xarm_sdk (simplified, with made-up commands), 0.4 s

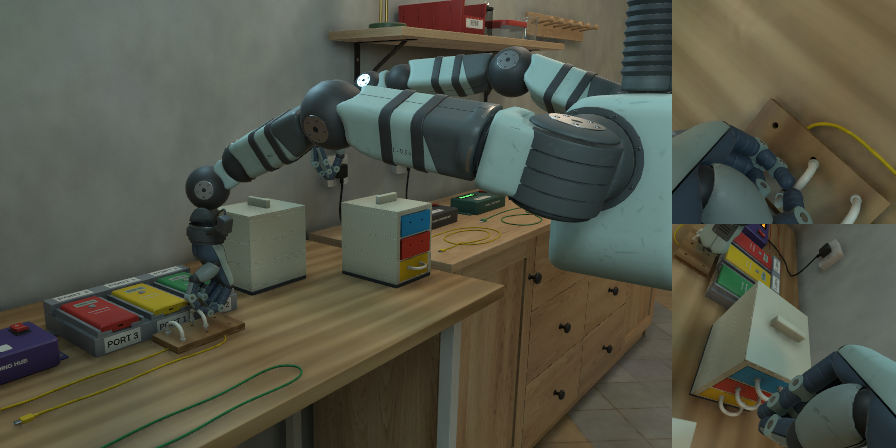R 677 -77 210, 0 -1 -100, 51 86 0, 0, tips 11 34 104, 18 40 105, 3 41 105, -10 42 102. L 603 322 40, 0 66 -75, 0 75 66, 0, tips 15 -31 91, 16 -44 92, 5 -37 57, -9 -34 51. Base. Camera -177 860 399, 65 -73 -23, -75 -66 0
right.set_servo_cartesian([676.7, -77.2, 210.3, -179.7, 0.2, 149.5])
right.set_gripper_position(0)
right.move_thumb(11.4, 34.1, 103.6)
right.move_index(18.4, 39.8, 104.7)
right.move_middle(3.2, 40.9, 105.1)
right.move_ring(-10.2, 42.2, 102.0)
left.set_servo_cartesian([602.8, 321.8, 40.0, 138.4, 0.0, 179.8])
left.set_gripper_position(0)
left.move_thumb(14.8, -30.5, 90.9)
left.move_index(16.1, -44.5, 91.9)
left.move_middle(5.5, -36.9, 57.3)
left.move_ring(-8.8, -33.6, 51.5)
base.move(0.0, 0.0, 0.0)

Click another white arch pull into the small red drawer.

right.set_servo_cartesian([676.3, -77.4, 210.6, -179.8, 0.2, 149.5])
right.move_thumb(12.4, 37.3, 102.6)
right.move_index(18.6, 40.2, 104.2)
right.move_middle(3.3, 40.0, 104.9)
right.move_ring(-10.2, 42.7, 101.9)
left.set_servo_cartesian([602.8, 321.6, 90.5, 138.3, 0.0, 179.9])
left.move_thumb(15.6, -35.5, 88.6)
left.move_index(16.7, -39.9, 89.7)
left.move_middle(5.5, -36.9, 54.3)
left.move_ring(-8.8, -33.6, 49.5)
